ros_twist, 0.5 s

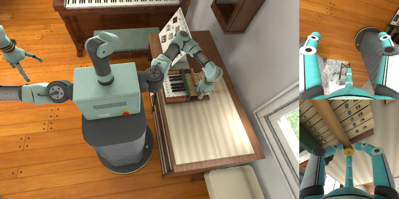R 89 -583 96, 0 0 -100, -86 -50 0, 36, tips 0 -26 146, 22 13 146, -22 13 146. L 289 454 300, 0 0 -100, 64 -76 0, 142, tips 0 82 147, 71 -41 147, -71 -41 147. Base. Camera -415 -82 1082, 46 -13 -88, -18 -98 5

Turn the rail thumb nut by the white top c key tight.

right_twist: {linear: {x: -0.001, y: 0.000, z: 0.000}, angular: {x: 0.00, y: 0.00, z: 1.78}}
right_gripper: {position: 0.037}
right_thumb: {thumb_x: 0.000, thumb_y: 0.000, thumb_z: 0.000}
right_index: {index_x: 0.000, index_y: 0.000, index_z: 0.000}
right_middle: {middle_x: 0.000, middle_y: 0.000, middle_z: 0.000}
left_twist: {linear: {x: 0.000, y: 0.000, z: 0.000}, angular: {x: 0.00, y: 0.00, z: 0.00}}
left_gripper: {position: 0.142}
left_thumb: {thumb_x: 0.000, thumb_y: 0.000, thumb_z: 0.000}
left_index: {index_x: 0.000, index_y: 0.000, index_z: 0.000}
left_middle: {middle_x: 0.000, middle_y: 0.000, middle_z: 0.000}
cmd_vel: {linear: {x: 0.000, y: 0.000}, angular: {z: 0.000}}
